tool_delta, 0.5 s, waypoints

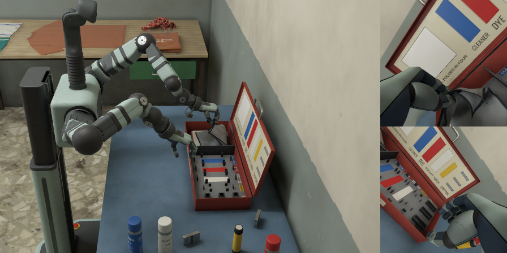R 3 922 1333, 9 100 2, 99 -9 9, 36, tips 13 15 104, 18 63 106, 3 64 105, -11 64 102. L 140 1009 1712, 34 94 4, -93 34 -15, 0, tips 13 -32 105, 18 -41 105, 2 -39 105, -11 -38 102. Base. Camera 1132, 1 52 86, 100 -3 0

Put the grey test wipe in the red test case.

R500500500500500500501t500499500i500499499m500500500r500500500 L508559494521504509500t502474488i498514494m502507496r500500500 B500500500
